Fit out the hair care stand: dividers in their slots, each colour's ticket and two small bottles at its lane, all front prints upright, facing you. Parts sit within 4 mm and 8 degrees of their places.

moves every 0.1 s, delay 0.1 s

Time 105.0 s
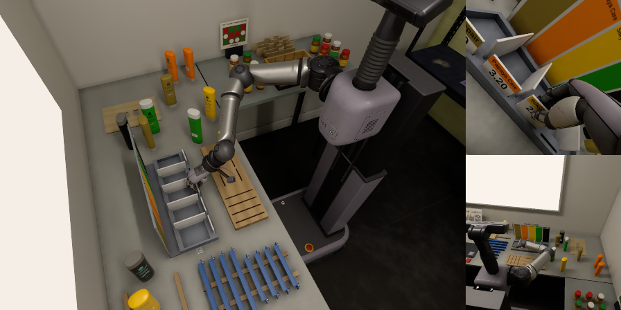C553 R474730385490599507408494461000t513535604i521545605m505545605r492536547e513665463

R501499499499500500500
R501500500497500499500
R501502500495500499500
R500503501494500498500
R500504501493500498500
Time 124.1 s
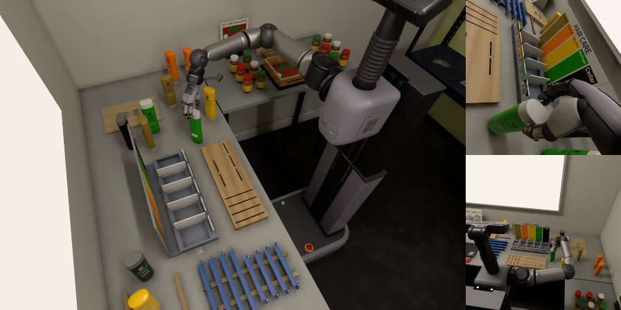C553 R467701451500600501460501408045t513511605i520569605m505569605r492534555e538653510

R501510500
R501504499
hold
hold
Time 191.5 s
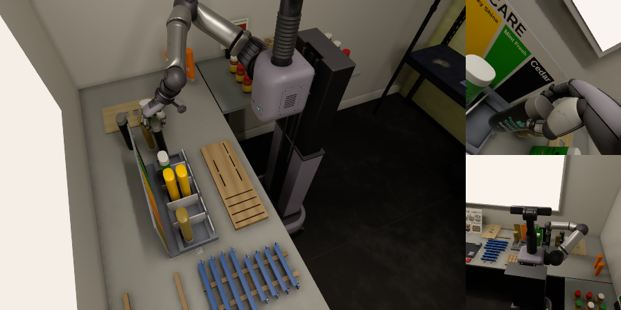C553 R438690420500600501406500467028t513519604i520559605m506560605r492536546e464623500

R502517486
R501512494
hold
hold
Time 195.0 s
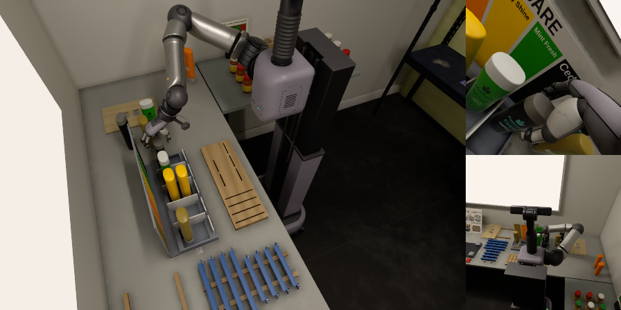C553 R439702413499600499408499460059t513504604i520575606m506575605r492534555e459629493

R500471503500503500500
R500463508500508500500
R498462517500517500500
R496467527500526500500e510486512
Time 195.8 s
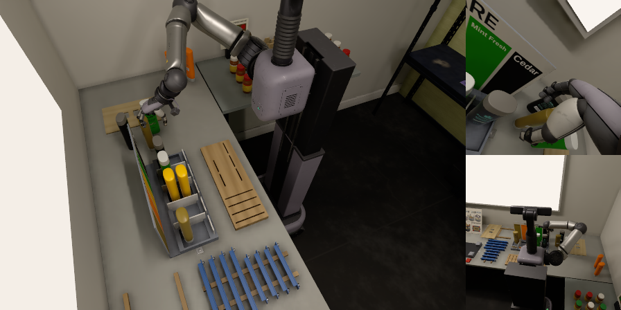C553 R436688426499600499400499500059t513504604i520575606m506575605r492534556e464622498

R468505534501553500500e494503485
R460506526501553500500e491506476
R453506520501553500500e488510468
R449506516500552500500e487514462
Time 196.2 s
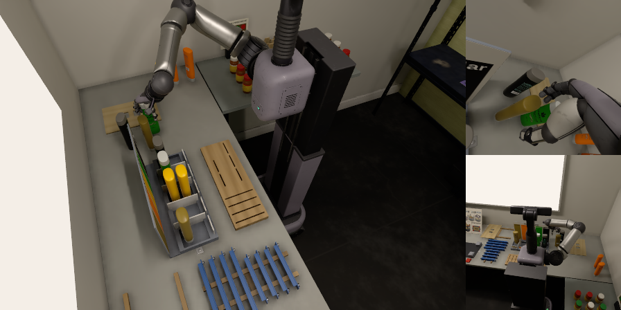C553 R424690437500600500419500559059t513504604i520575606m506575605r492534556e462623493

R448506513500552500500e487519458
R448506512500552500500e487525454
R451505511500548501500e489528452
R456504510500543501500e491532453
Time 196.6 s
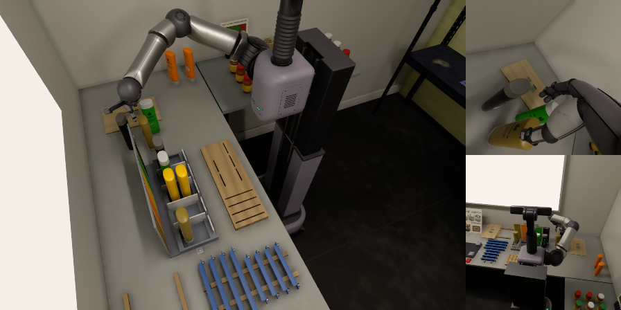C553 R409691441501600500456500590059t513504604i520575606m506575605r492534556e459628483

R466503508500534501500
R476501506500525501500
R487500504
R494499502500507501500
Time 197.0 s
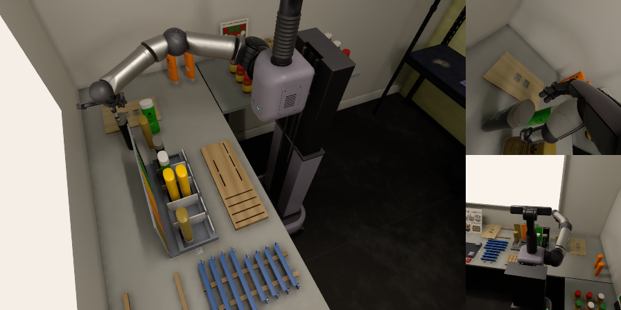C553 R398693443501600500491500600059t513504604i520575606m506575605r492534556e456637470

hold
hold
hold
hold
R501506499500502500500t500498500i500502500m500502500
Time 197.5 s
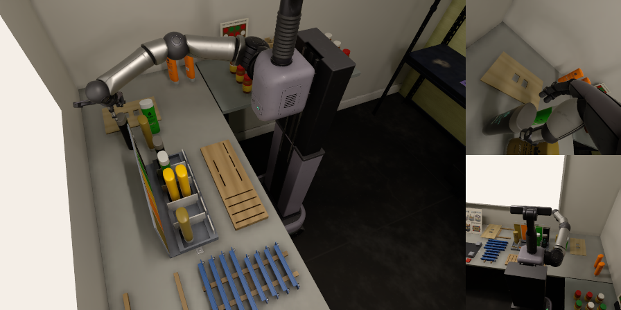C553 R397693443500600500495500600059t513504604i520575606m506575605r492534556e457639467

R501514499500504500500
R501521499
R501524499
R501524499
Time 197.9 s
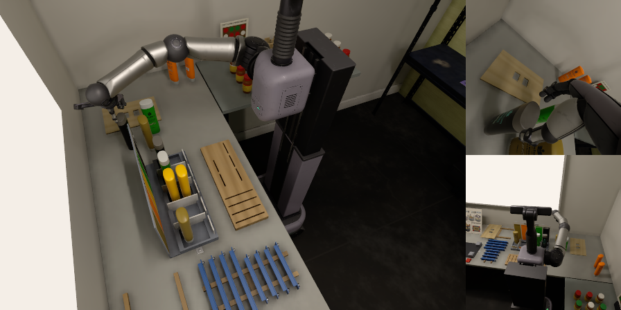C553 R397696443500600500498500600062t513502604i520577606m506577605r492534556e456641466

R502520499
R502514499
hold
hold
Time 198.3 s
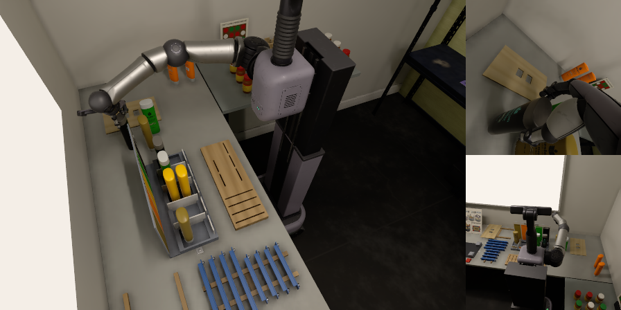C553 R397703443500600500498500600062t513502604i520577606m506577605r492534556e456644465

hold
hold
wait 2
Rt500505500i500496500m500495500
hold
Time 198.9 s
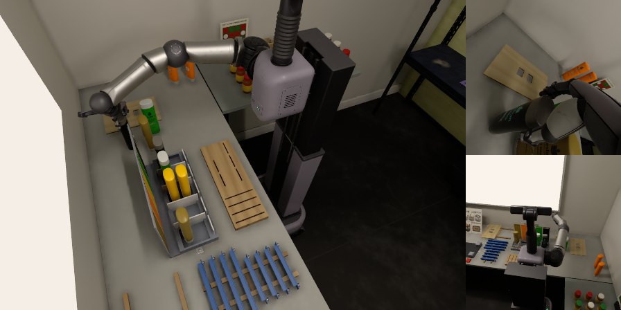C553 R397704443500600500498500600062t513502604i520577606m506577605r492534556e456645465

Rt500505500i500496500m500495500
Rt500505500i500496500m500495500
Rt500504500i500496500m500495500
Rt500499500i500496500m500499500
Rt500499500i500496500
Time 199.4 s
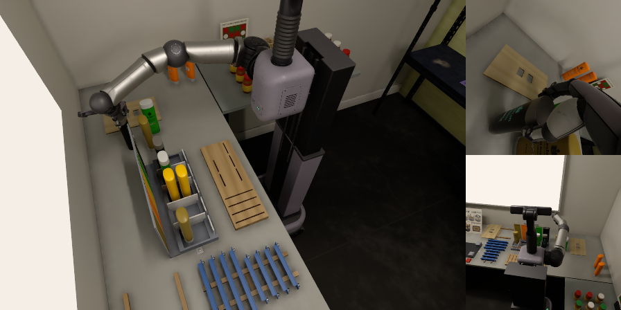C553 R397704443500600500498500600050t513508605i520570606m506570606r492534556e456645465

Rt500506500i500498500m500497499
Rt501518498i499494499m499491498r500500498
Rt502529495i499489499m499487497
R501496500t502530494i499487498m499486497r500500497
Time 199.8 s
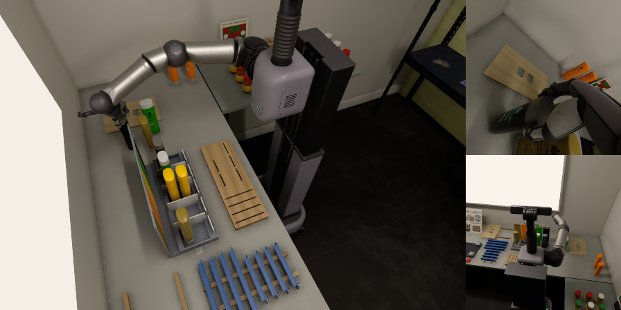C553 R397704443500600500498500600047t513509604i520569605m505569605r492534555e456645465

R501491500t502530493i499485498m500484496
R501481500i498484498m500483496r500500498
R502468500r500500498
R502454500r500500498
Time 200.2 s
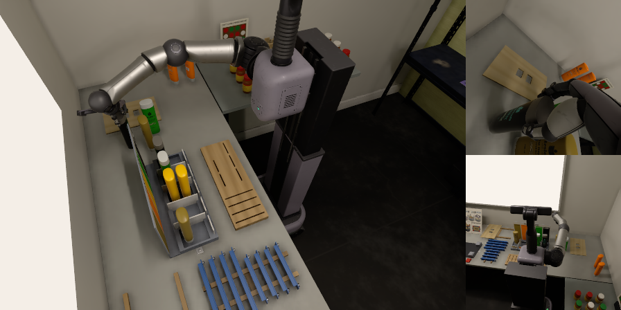C553 R397701443500600500498500600045t513511605i520568605m505569605r492534552e456644465

R502440499
R502429499500499500500t501529493r500500498e511466492
R503422498500497500500e516461490
R506422497500492501500e518456493
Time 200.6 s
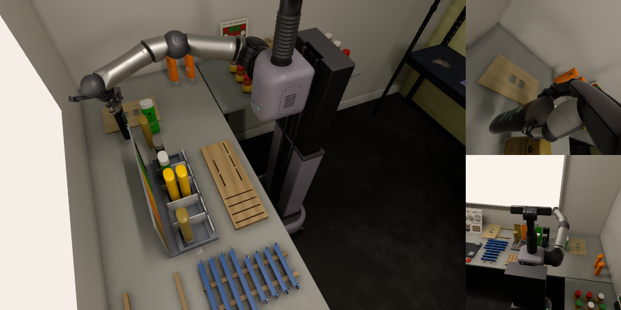C553 R397684443500600500498500600045t513511605i520568606m505569605r492534550e458636465

R510428495500485501500r500501498e520453500
R514439494500478500500
R517451493500470500500
R521462491501463500500
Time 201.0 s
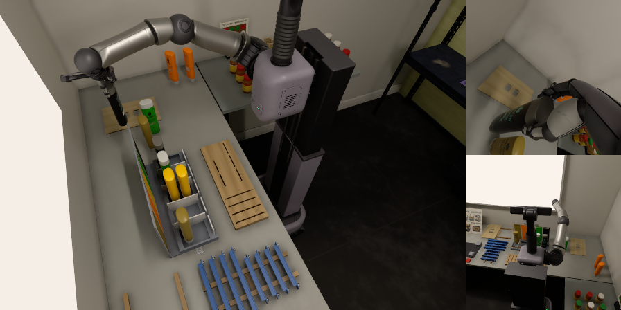C553 R400661441500600500478500598045t513511605i520568606m505569605r492535548e465619466

R524472489500456500500r500501499
R527479488500452500500e520467546
R528484487500449500500e518475549
R529485486500448500500e516482550
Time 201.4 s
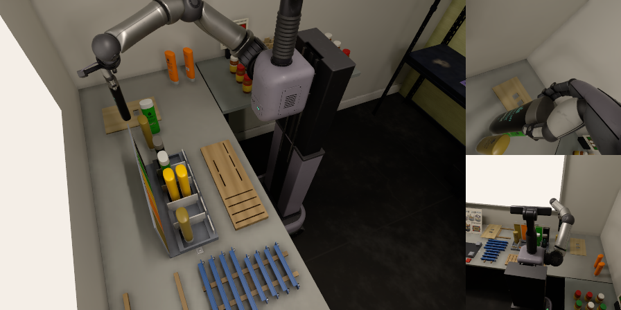C553 R406655439500600500441500581045t513511605i520568606m505569605r492536547e470609475

R529486485500448500500e515488549
R529486485500448500500e513495547
R529486485500448500500e511501546
R529485486500447500500e508506544
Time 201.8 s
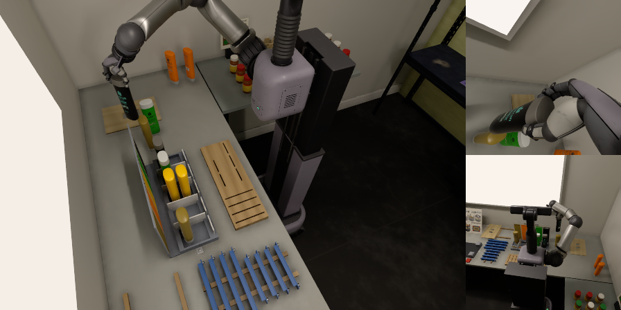C553 R415650434500600500405500531045t513511605i520568606m505569605r492536547e475605493

R528485486500447500500e505510542
R528485486500447500500e502514538
R528486486500448500500t500529492e500517533
R528486486500448500500
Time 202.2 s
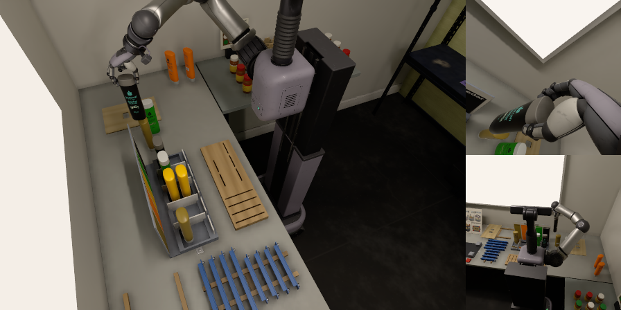C553 R423647431500600500402500482045t513511605i520568606m505569605r492536547e476607503

R528486486500448500500
R528486486499447500500
R528486485499447500500
R527486486499447500500e488518504
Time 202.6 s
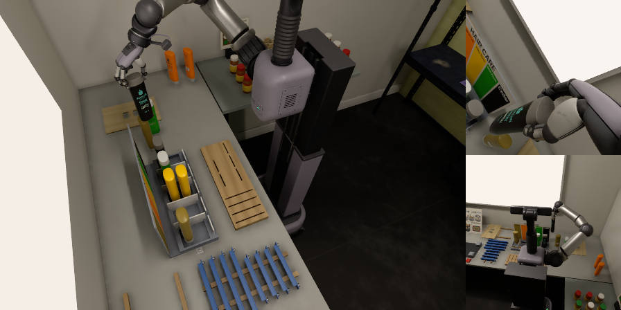C553 R432643426500600500431500428045t511510604i520567606m505569605r492536547e475614511

R527486486500447501500e486517498
R527486486500447501500
R527487486500447501500
R527491486499450500500
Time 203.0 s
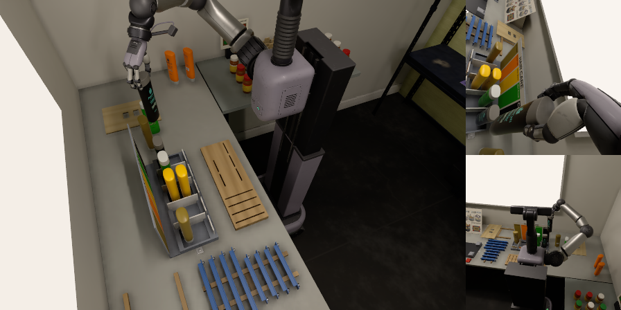C553 R439639423500600500472500404045t511510604i520567606m505569605r492536547e472617511

R525499487499454500500t503529493m501484496
R522512489499460500500
R518526491499467500500
R513543493500474500500e486523496
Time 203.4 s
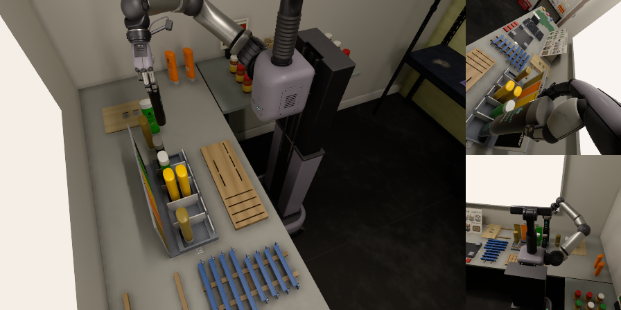C553 R446640419500600500520500402045t511510604i520567606m506569605r492536547e467620506

R510559495500482500500
R506573497500489500500
R504583498
R503586499t504530493
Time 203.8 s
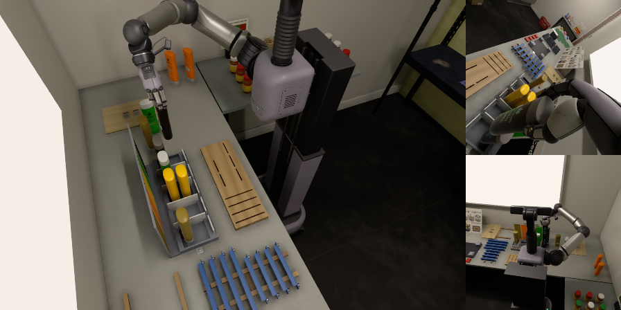C553 R448658418500600499539500408045t511510604i520567606m506569605r492536547e463627505

R503583499e493531508
R503574500e493529504
R503563500
R502550500
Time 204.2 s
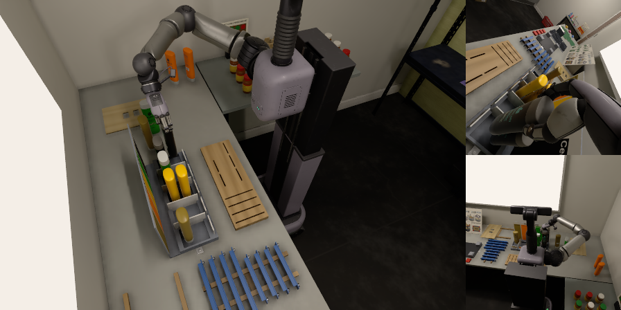C553 R449683417500600499540499408045t512510604i520568606m506568605r492536547e461637508

R502536500
R502523499
hold
hold
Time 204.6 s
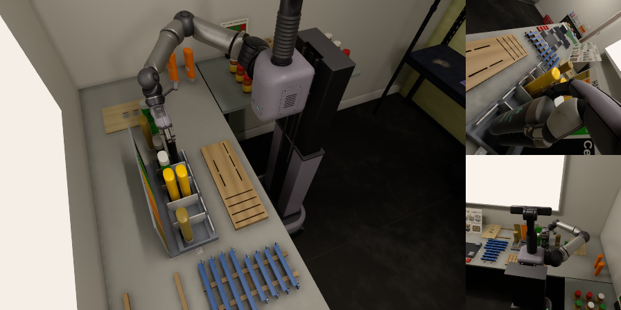C553 R449695418500600499540499408045t512510604i520568606m506568605r492536547e460641508

hold
hold
hold
R501502500500501500500
R500505500500502500500
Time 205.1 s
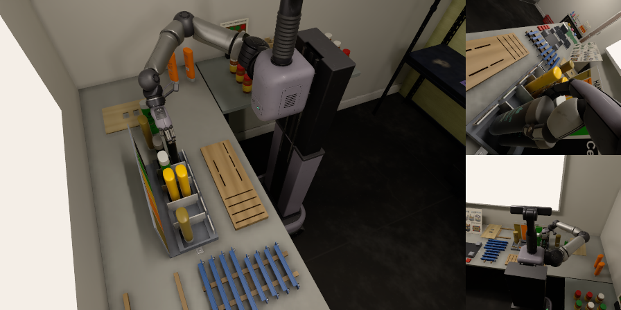C553 R449696418500600499540499408045t512510604i520568606m506568605r492536547e460642508

R500508500500503500500
R500509500500504500500
R501510499500504500500
R501509499500504500500
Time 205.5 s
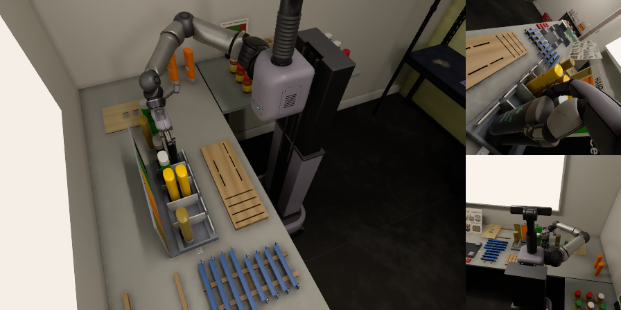C553 R449698418500600499537499407045t512510604i520568606m506568605r492536547e460642508

R501509500
R500507500500502501500t504530493m499485497
R501505500
R501502499
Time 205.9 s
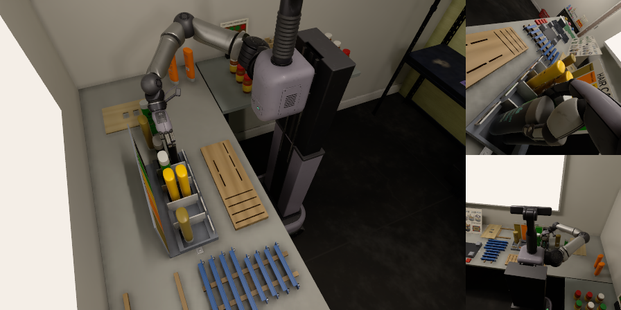C553 R449701418500600499534499406045t513510604i520568606m506568605r492536547e460643508

hold
hold
R501501499t501523496i499489499m500489498
Rt500508500i500496500m500496500
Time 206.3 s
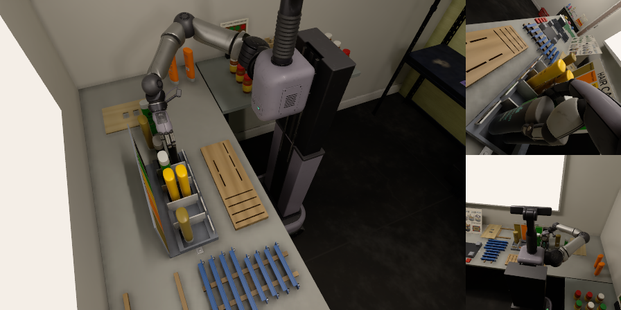C553 R449702418499600499533499406045t514510604i520568606m505568606r492536547e460643508

Rt500499500i500501500m500501500
Rt500498500i500502500m500502500
Rt500498500i500503500m500503500
Rt500497500i500504500m500504500
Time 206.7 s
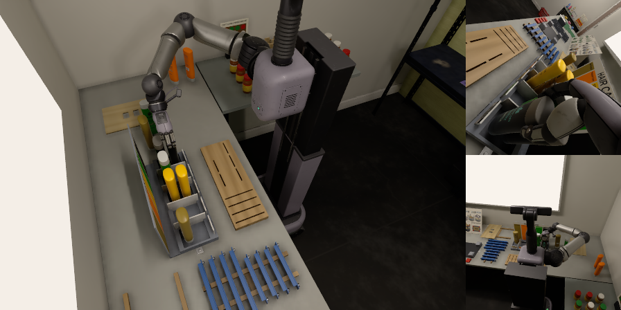C553 R449702418499600499533499406051t514506605i520570606m505571606r492536547e460643508

Rt500494500i500506500m500506500r500499504
Rt499497500i500504500m500503500r500499505
R501498499t499499500r500500506
R501491499t499501500r500499505
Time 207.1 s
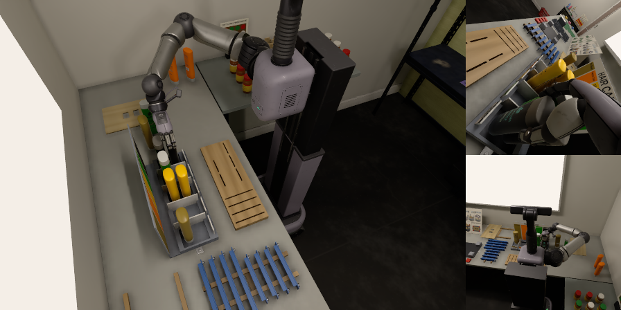C553 R449702418499600499534499406060t513502605i520575606m505575606r492535551e460643508

R501482500
R501466502t500501500r500499502
R501453506500501500500e507487509
R501448517500504500500r500500501
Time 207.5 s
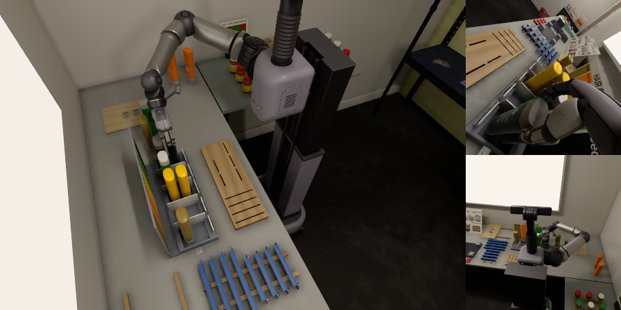C553 R449696418499600499533499406059t513503605i520575606m505575606r492534555e460642509

R501451532500508500500
R502466552501512500500
R503481569501516499500
R503495582500519499500
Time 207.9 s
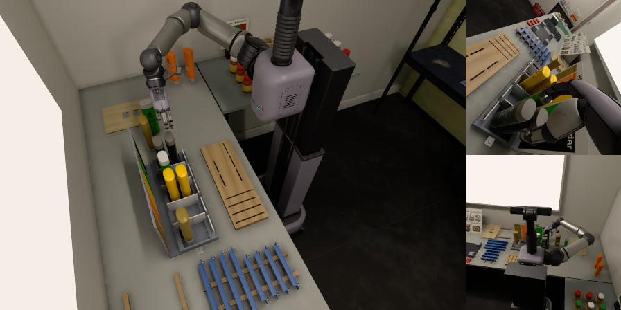C553 R448683428499600499525500403059t513503605i520575606m505575606r492534555e466638517

R503502589500521499500
R504507593500521500500
R504508594501522500500
R504509594501522500500e577550539
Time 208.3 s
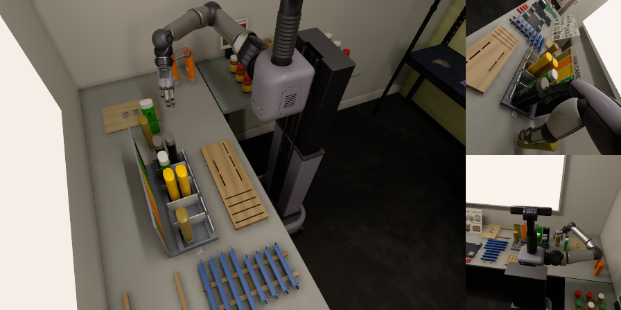C553 R448683456499600499504499400059t513503605i520575606m505575606r492534555e483647538

R503510594501522499500e575548527
R503510596501522499500
R502510596501522499500
R502509597501522500500
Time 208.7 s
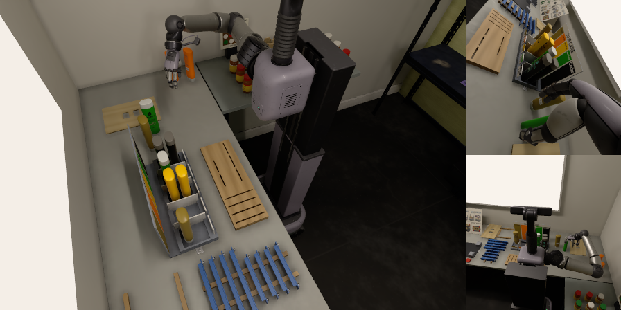C553 R449686485499600499481499402059t513504605i520575606m505575606r492534555e506662548

R502510596501522500500
R503510597501522499500
R503510597501522499500
R502509597501522499500
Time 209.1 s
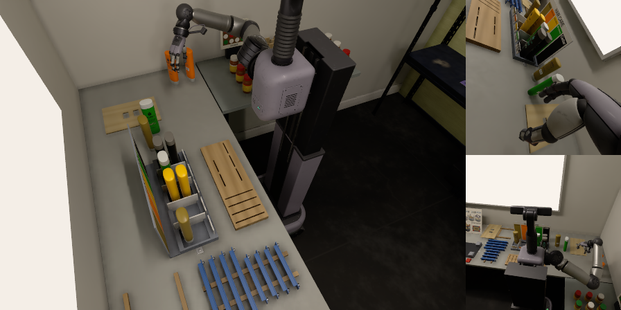C553 R449689514499600499459499409059t513504605i520575606m505575606r492534555e523671549

R502508595501522500500
R502508589502521500500
R502507580502519500500e502499500
R501506563502515500500
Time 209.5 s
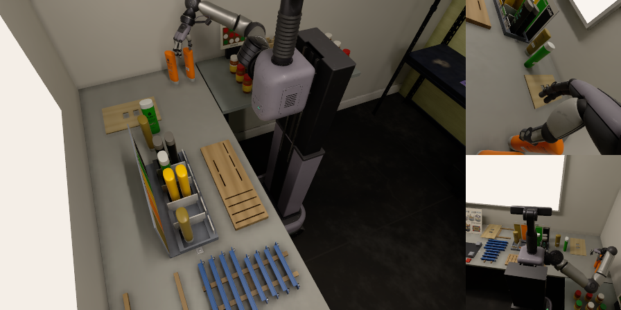C553 R450691542500600499439499421059t513504605i520575606m505575606r492534555e529673549

R500503546501511500500
R500502527
hold
hold
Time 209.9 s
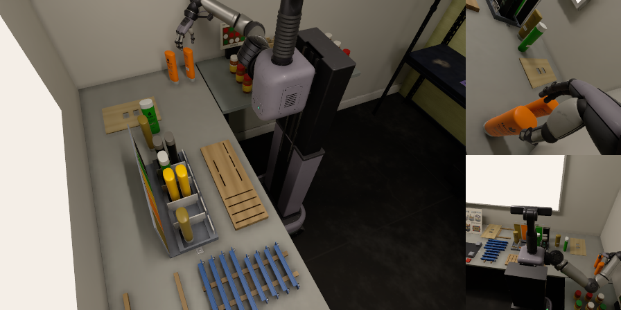C553 R450693557500600499430499428059t513504605i520575606m505575606r492534555e529672549

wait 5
R499499498
hold
hold
R499507498t500505500i500497500m500495500
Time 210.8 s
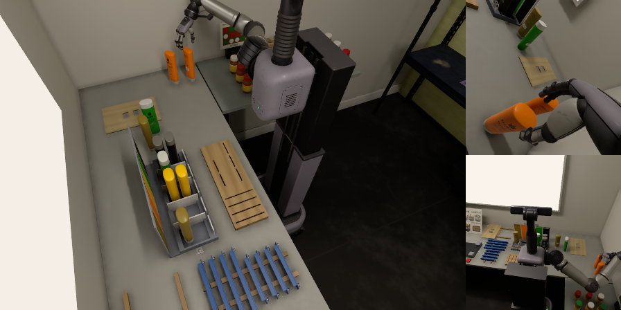C553 R450693557500600500430500428059t513504605i520575606m505575606r492534555e528672549

R499515497
R499523497m500495500
R500526498t500503500i500497500
R500525499i500497500
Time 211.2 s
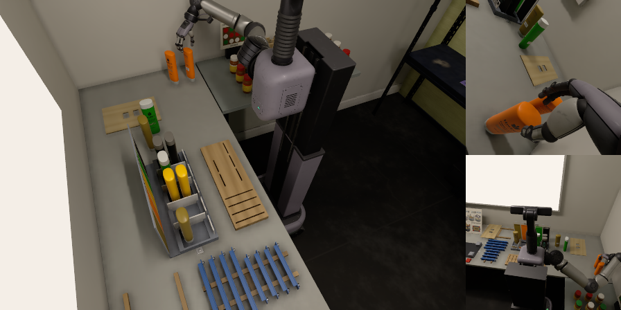C553 R449697557500600500430500428050t513508605i520572606m505570606r492534555e529673549

R500522499i500497500
R500515499t500506500i499498500m500496499r500500499
Rt500501500i500499500m500500499r499500500
hold
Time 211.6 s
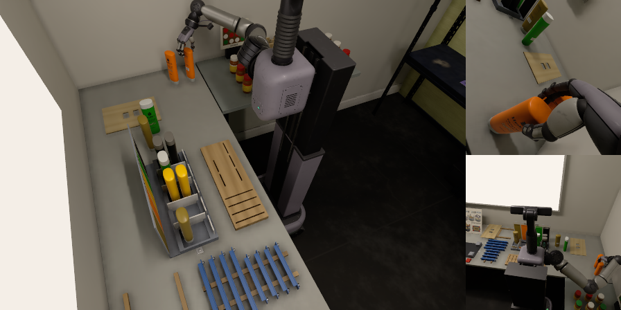C553 R449704557500600500430500428044t513512605i520569606m505567605r492534555e530674548

Rr500500501
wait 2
Rt500505500i500495500m500495501
hold
Rt500505500i500494500m500495500
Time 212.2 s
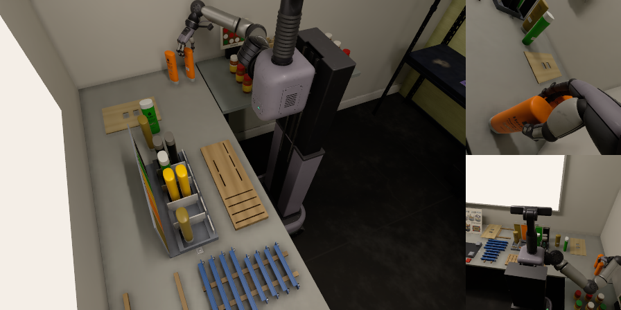C553 R449704557500600500430500428044t513511605i520568606m505568605r492534556e531675548

Rt500504500i500494500m500494500
Rt500504500i500493500m500494500
Rt500504500i500493500m500495500
Rt500501499i500498499m500499499
